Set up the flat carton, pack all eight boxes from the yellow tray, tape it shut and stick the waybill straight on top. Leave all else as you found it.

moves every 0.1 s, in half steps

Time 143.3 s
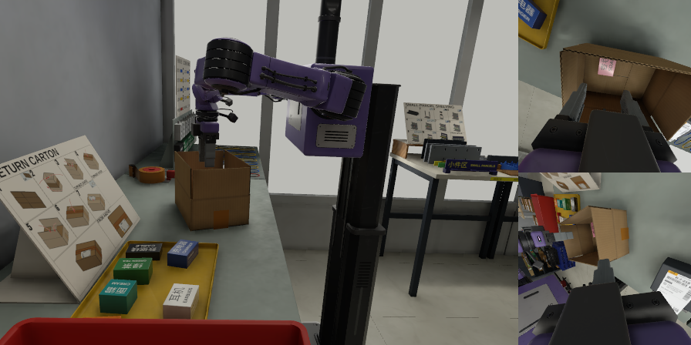C515 R450545580507571430467568565000e523505652 L462561505499600500460500592061e485493427

L509448388498510498500e561484406
L510482356500514498495e582510383
L512504334500516498500e603530373
L513512330500518498500e616532383
L515516331498518498500e625540396
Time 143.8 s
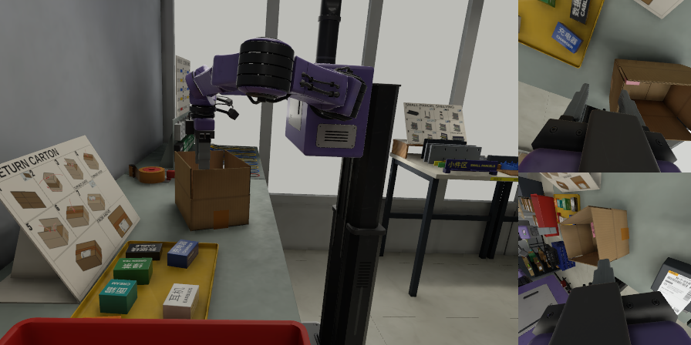C515 R450545580507571430467568565000e523505652 L464558477500600501469499595056e504495403

L512520334498516500500
L514528335498514500500
L512534334498514500497
L512540334498514498500
L512542334498514498500
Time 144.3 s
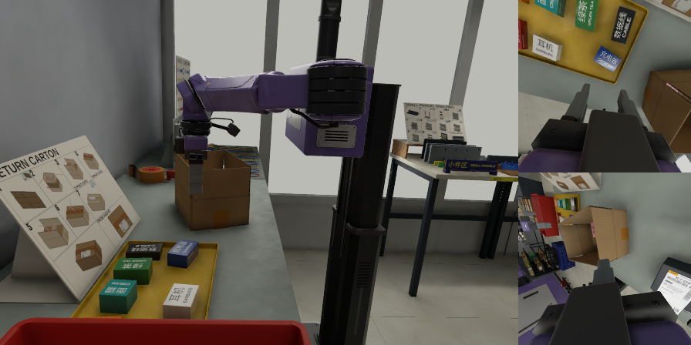C515 R450545580507571430467568565000e523505652 L467563441499600501480499598053e532502388

L512546336498514498500
L514548339498514500500
L514554341498514500500
L514560341498512500500
L512564340498512500500
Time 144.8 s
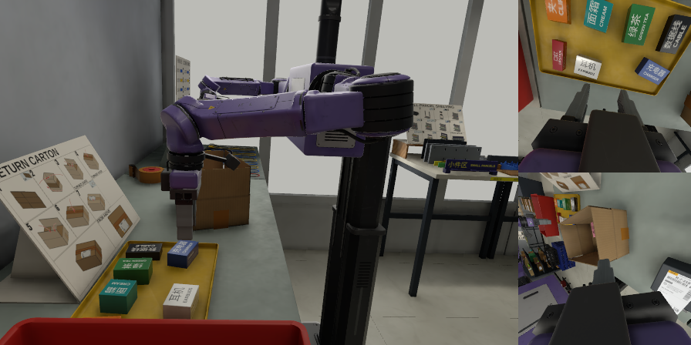C515 R450545580507571430467568565000e523505652 L469576403500600501491499600053e549506386

L511566342498512500500
L511568342500512500500
L513564351498510502500
L508544394498508502500
L505522446
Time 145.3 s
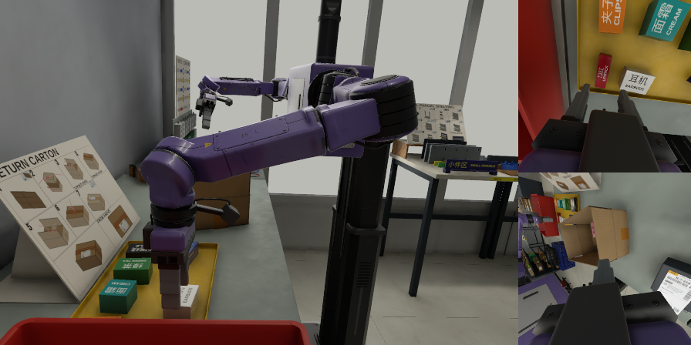C515 R450545580507571430467568565000e523505652 L471588373500600501499499600053e550508386

L501504486
hold
hold
L498530500
L498562500500498500500
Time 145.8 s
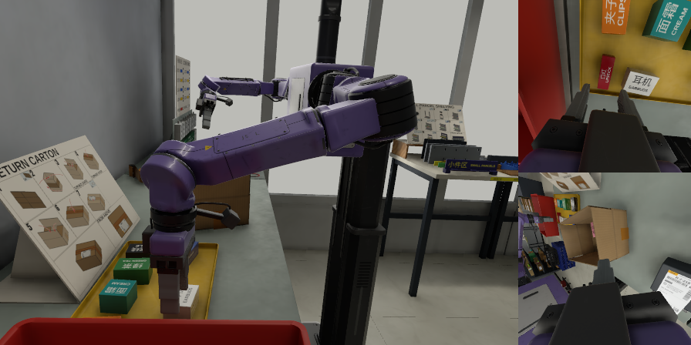C515 R450545580507571430467568565000e523505652 L472589373500600500499500600053e550508386

L498586500
L496584500
L496568500
L500550502
L502528500e492508503
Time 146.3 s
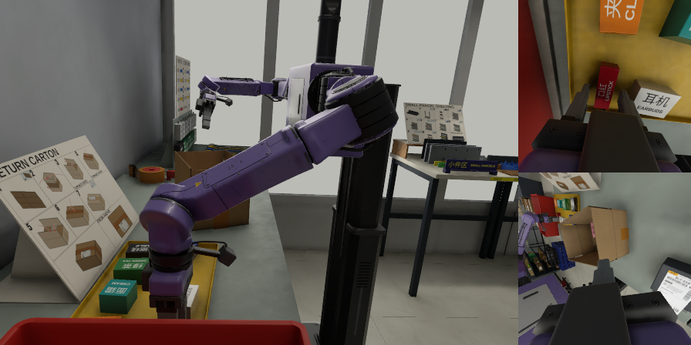C515 R449545580507571430467568565000e523505652 L471606373500600500499500600053e542509386

Le498506500
L500502500
hold
hold
L500500500500500500465
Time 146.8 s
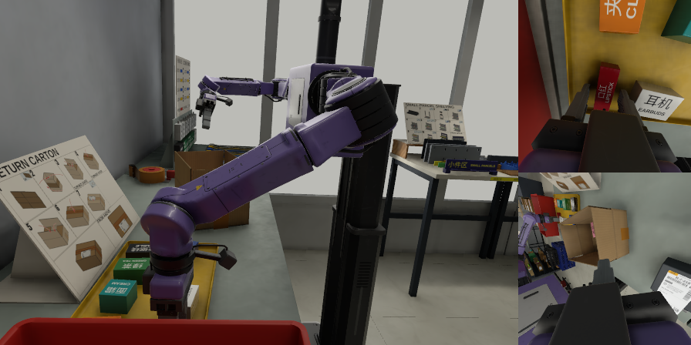C515 R450545580507571430467568565000e523505652 L471607373500600500499500600053e542510386

hold
hold
hold
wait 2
L499450508500498500500
L498402520
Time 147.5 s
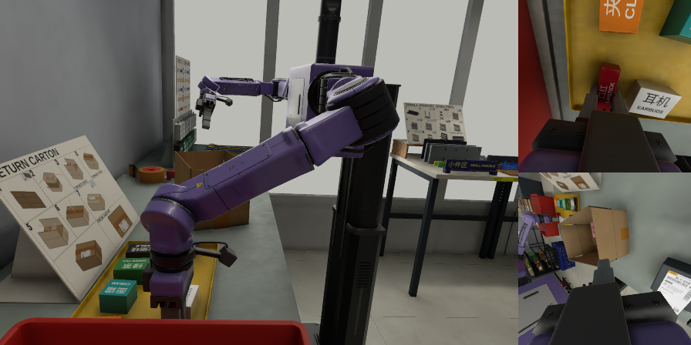C515 R449545580507571430467568565000e523505652 L471603373500600500498500600027e543509386

L494378558500494500500
L495394596500492500500
L491416630500490498500
L488426642500490498500
L488430646502488498500
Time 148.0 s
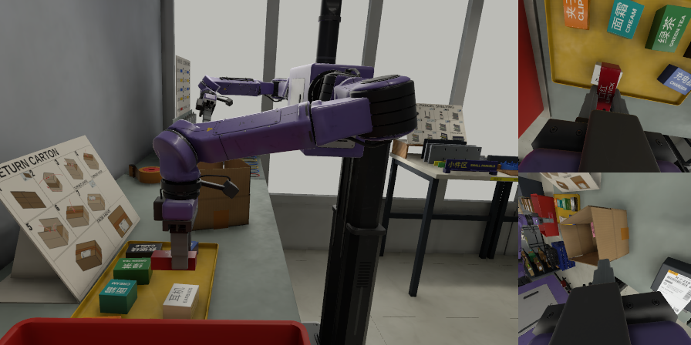C515 R450545580507571430467568565000e523505652 L469582396500600499492501600027e550507386

L488430647502488498500
L489432650502486500500
L489434652500486500500
Re502500500 L487438651500486500500e427484509
L487440651500484498500e412482514
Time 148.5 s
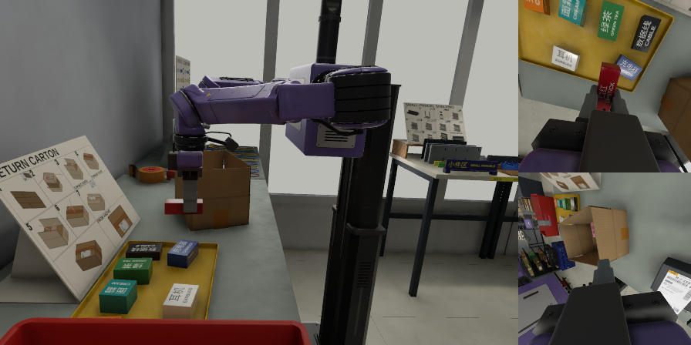C515 R450545580507571430467568565000e523505652 L467568428500600499482501598027e540504386

L489444654502484498500
L489446656502482500500
L489450656502484500500
L489458658502484500500e382458559
L488470660502486500500e380460573
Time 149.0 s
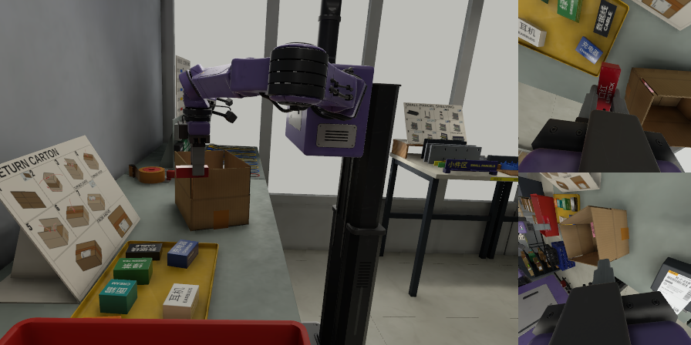C515 R450545580507571430467568565000e523505652 L464557462500600499469501595027e517497394

L486482661502488500500e381466589
L486490661502488500500e385468603
L488494664502488502500e394472616
L488494664502488502500e405474625
L491496656502490502500e421478625
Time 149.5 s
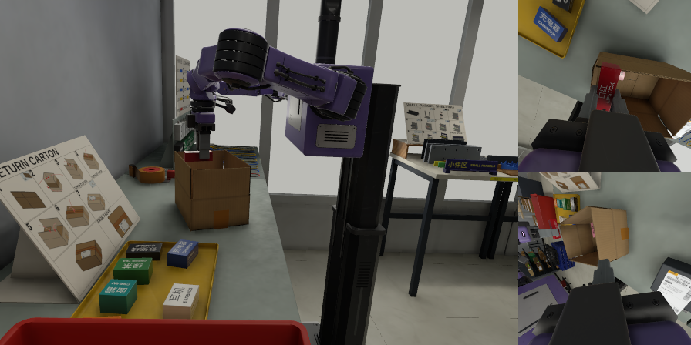C515 R449545580507571430467568565000e523505652 L461555497501600499461501592027e492490417

L493496610e449488591
L497498556
hold
hold
hold
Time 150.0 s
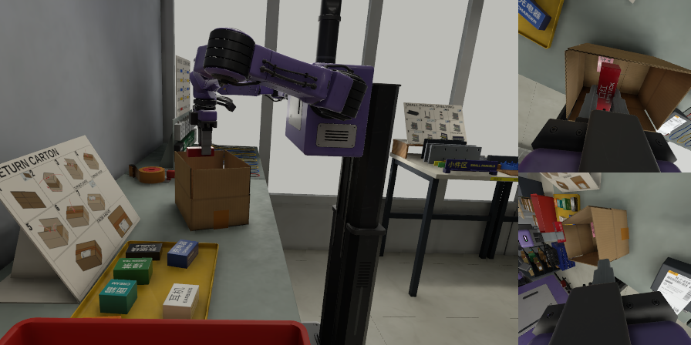C515 R450545580507571430467568565000e523505652 L461555507500600500459500591027e486488428

hold
hold
L500500504
hold
hold
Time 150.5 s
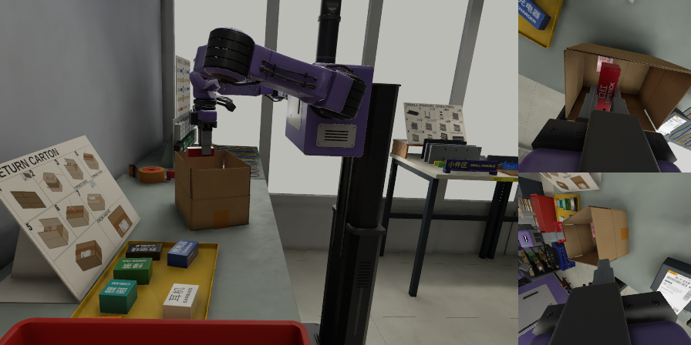C515 R450545580507571430467568565000e523505652 L461555508500600500459500591027e486488429

hold
hold
hold
L500550500
L500602500e485558509
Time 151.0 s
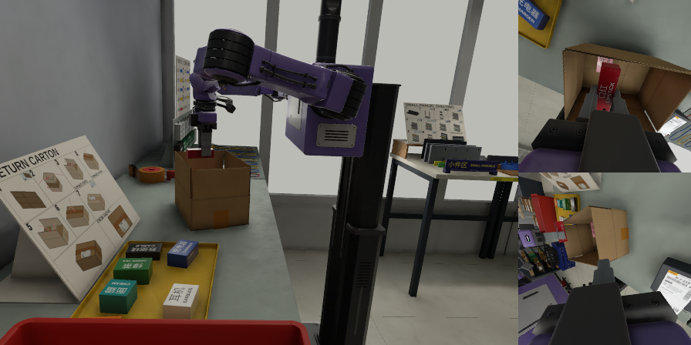C515 R450545580507571430467568565000e523505652 L461559508500600500459500591027e485489429

L500646498e481584512
L498652500e485592509
Re500500500 L500652500e489588513
L502646500e492582517
L504616500e497566514
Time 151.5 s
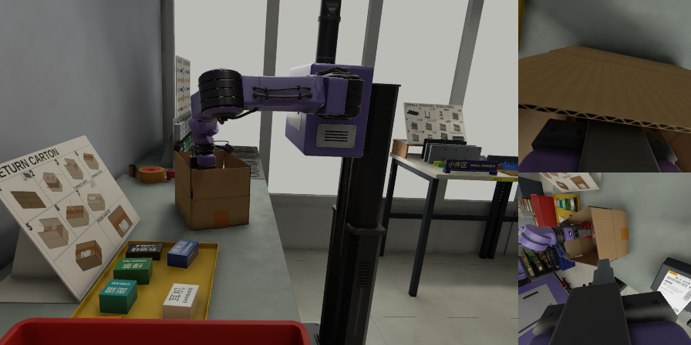C515 R449545580507571430467568565000e523505652 L460591508501600500459500591027e482507432

L502578500e499548512
L500540500
L500516500500500500514
hold
hold
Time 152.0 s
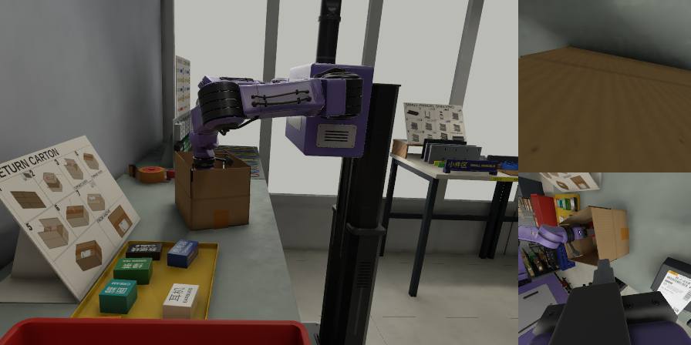C515 R450545580507571430467568565000e523505652 L461599508501600500459500591041e482513433

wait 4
L500500498
L500500496
hold
hold
hold
L502444500
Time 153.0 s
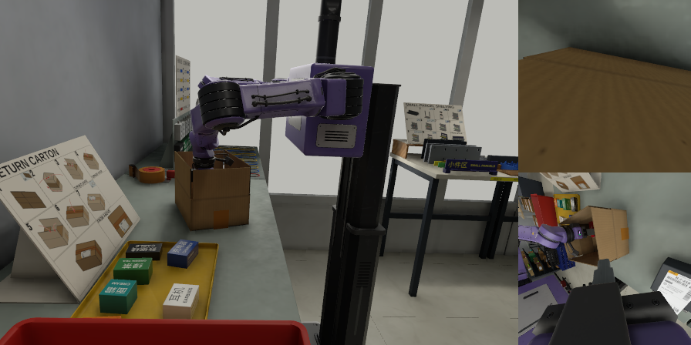C515 R450545580507571430467568565000e523505652 L461599508501600500459500591041e482513433

L500386500e502436482
L500340500e508408477
L500336498e512410481
L499344492e518410480
L494358477500502500510e525424472
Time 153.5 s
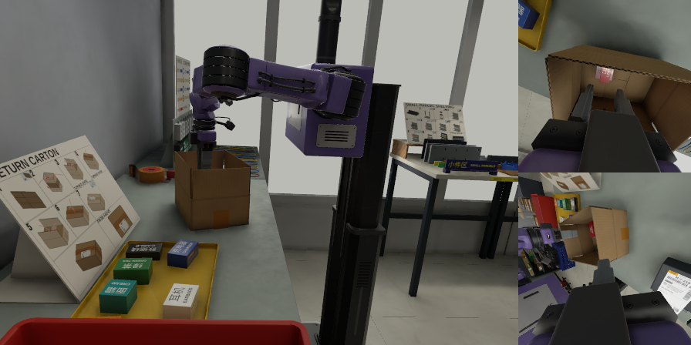C515 R450545580507571430467568565000e523505652 L460566507500600500459499591044e484496429

L486402436500506500500e537454445
L478446395500508498510e550486420
L470484358498512498500e562510404
L467500342498514498509e570526402
L466508338498514500500e578532405
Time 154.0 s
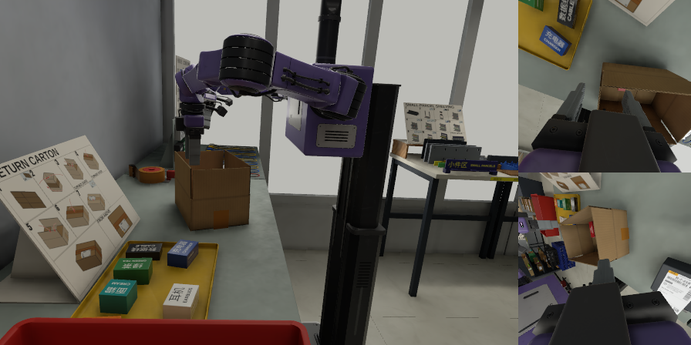C515 R450545580507571430467568565000e523505652 L455557482500600501467499594070e495493412

L466512338500514500506e581534415
L465520340498514500500e577532429
L465532342498514500500e570530445
L467552346498514500500e558536457
L468568352500512500500e549540467
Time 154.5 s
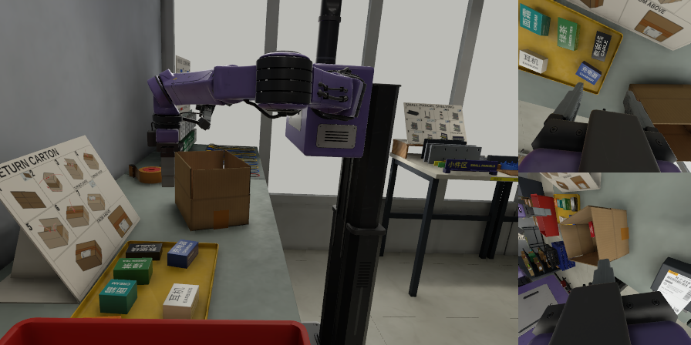C515 R450545580507571430467568565000e523506652 L447563448500600501477499597076e512500397

L469584360498512500500e539540476
L473598369498510500500e527538487
L474608375498510500500e517536492
L475606385498510500500e510538497
L484576418e506528499
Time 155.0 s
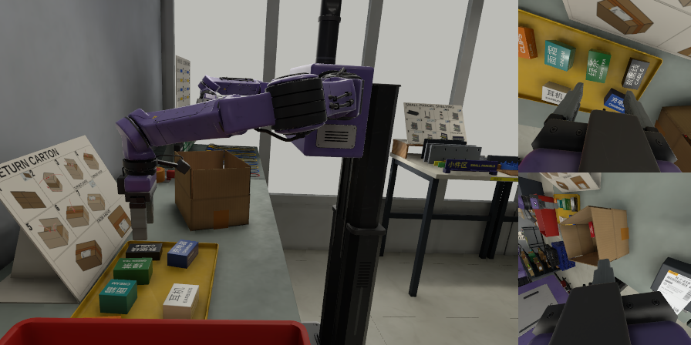C515 R450545580507571430467568565000e523506652 L441585421501600500485500599076e517508393

L492538457e502516500
Le504502498
L500500500500500502500
hold
hold
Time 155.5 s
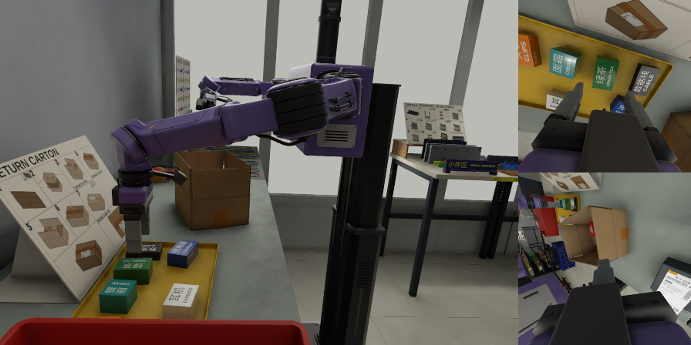C515 R450545580507571430467568565000e523505652 L441587418500600500486500599076e518510393

L500532500
L500562500
L500586500
L498584500
L500570500
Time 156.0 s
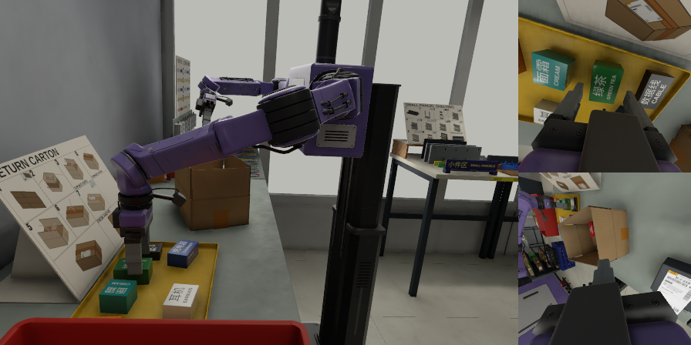C515 R450545580507571430467568565000e523505652 L440600418501600500486500599076e515514395

L502550500500502502500
L500526500
hold
hold
hold
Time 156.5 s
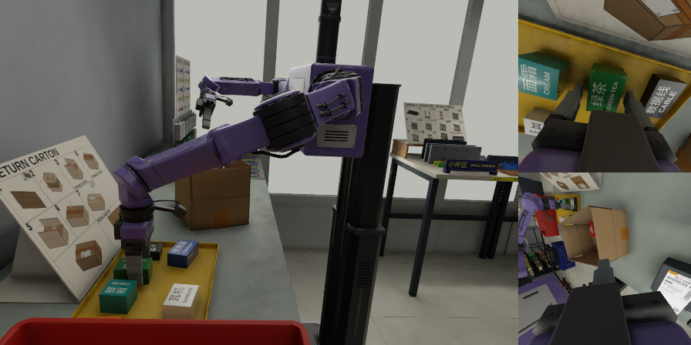C515 R450545580507571430467568565000e523505652 L440606418500600500486500599076e513516396

L500500500500500500464
hold
hold
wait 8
L500500500500500500524
hold
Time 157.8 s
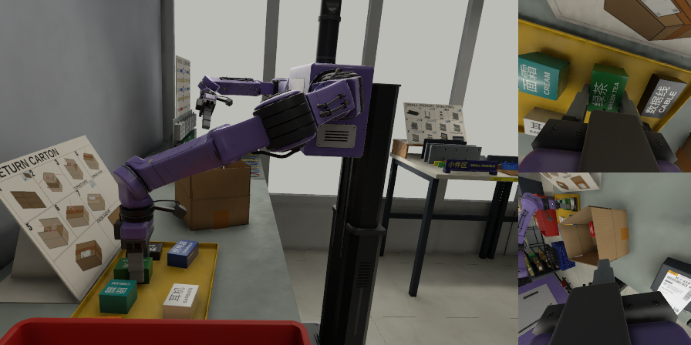C515 R450545580507571430467568565000e523505652 L440606418500600500486500599058e513516396

hold
hold
L500482500
L500448500e511486491
L500414500e519478486
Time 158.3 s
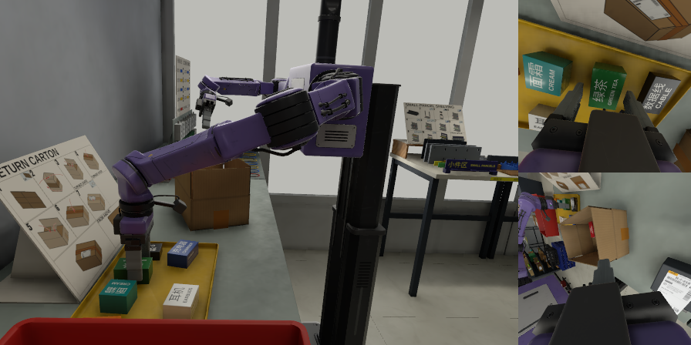C515 R449545580507571430467568565000e523505652 L440601418500600500486500599076e514515396

L500398500
L500410500
L500444500
hold
hold
